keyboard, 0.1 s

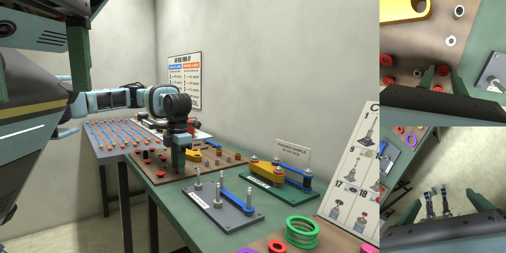R -139 6 226, 0 100 0, -10 0 -100, 110. L -41 295 709, -1 100 0, 47 1 -88, 40. Base. Camera 317, 0 22 98, 100 1 0

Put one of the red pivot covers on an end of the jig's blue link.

L> x40
